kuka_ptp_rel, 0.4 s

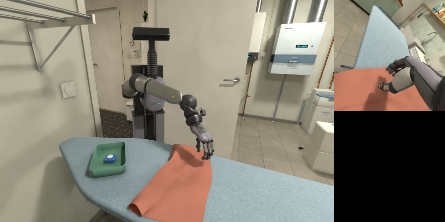R joints 113 3 49 52 -67 -45 36, 676 28 921, -1 0 -100, 98 18 -1, 36, tips 12 15 105, 17 63 105, 3 64 105, -10 63 102. Torso joints 681. Camera 1124 -288 1279, -88 33 -33, 34 94 1

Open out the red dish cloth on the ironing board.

PTP_REL {A1 -1.27, A2 2.53, A3 5.60, A4 -0.50, A5 4.23, A6 -3.19, A7 -17.23}
GRIP(35.6)
